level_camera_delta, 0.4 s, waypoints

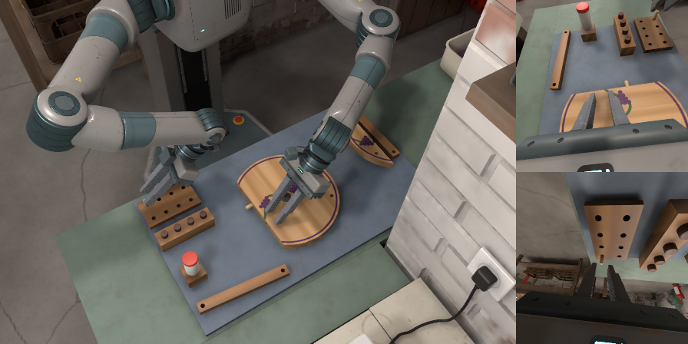R -287 1112 722, -64 73 -25, 37 0 -93, 26. L 37 1135 678, -49 81 -31, -54 0 84, 30. Base. Camera 1966, 0 81 58, 100 1 0

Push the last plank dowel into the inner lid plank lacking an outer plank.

R495501499500500503500 L494527502503500499501 B500500500
